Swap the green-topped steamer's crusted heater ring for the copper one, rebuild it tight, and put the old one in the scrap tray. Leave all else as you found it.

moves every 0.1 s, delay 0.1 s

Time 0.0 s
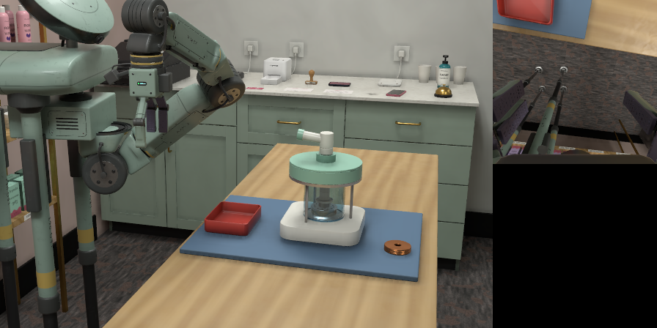C516 R452581576499600499488499401120e486564648

hold
R500497500
R500490500e500491500
R500483500e500482500
R499480500e501478500
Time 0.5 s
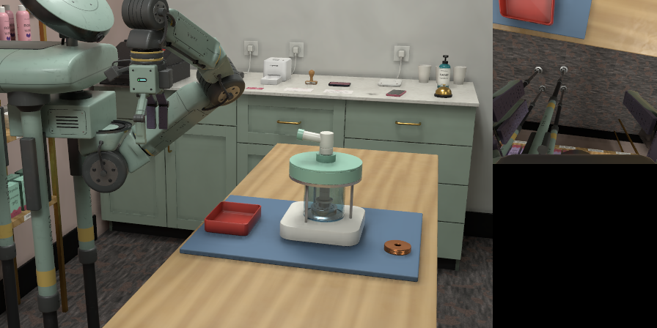C516 R452578576499600499488499401120e485562648

R500484500e501483500
R501490500e500489500
hold
R500500500
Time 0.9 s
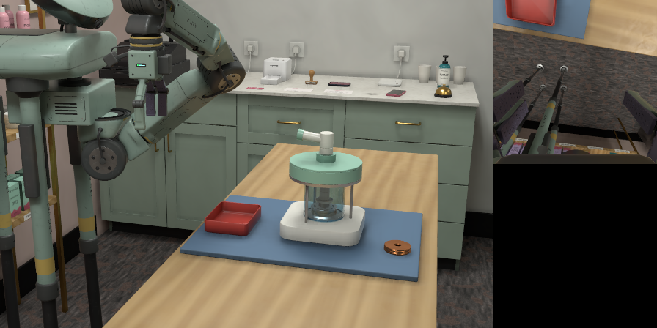C516 R452572576499600499488499401120e486555648

hold
hold
B502500498
B512498490
B527494477
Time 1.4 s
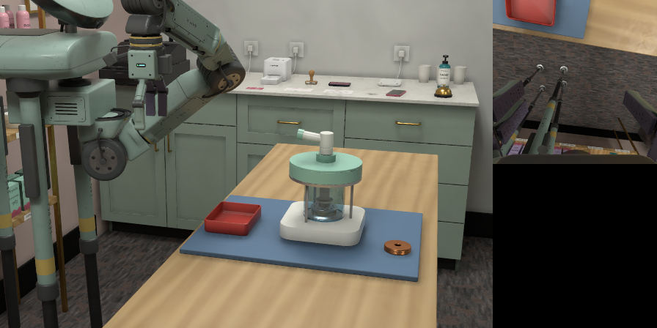C516 R452572576500600499488499401120e486555648

B542491465
B548490459
B547490460
B538492468
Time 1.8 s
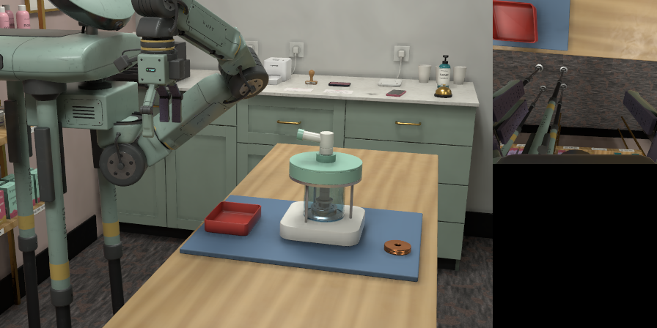C516 R460572561499600500478499403120e499555632

B521495482
hold
hold
hold
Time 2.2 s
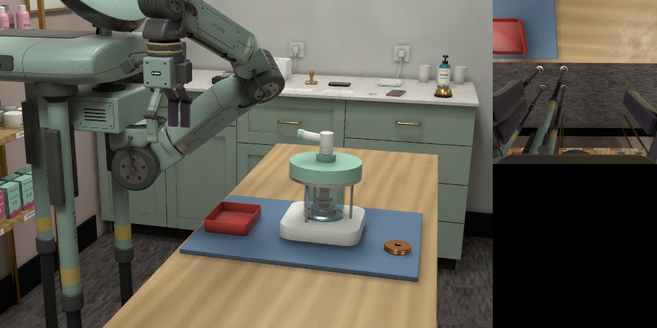C516 R463572553499600500473500404120e508555619

hold
hold
hold
R509501508500500500474e504502511
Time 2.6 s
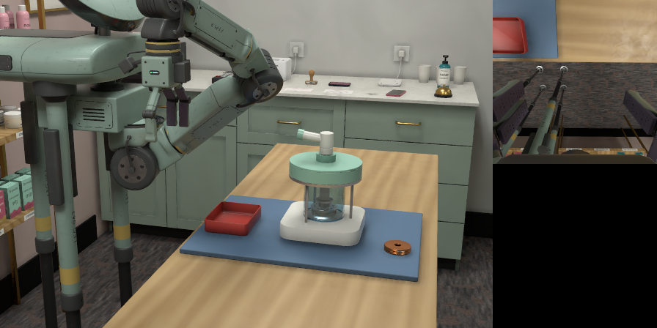C516 R463572553499600500473499404120e507555619

R520503516e507504524
R531505525e508505538
R537506531e506505548
R539505533e502505550
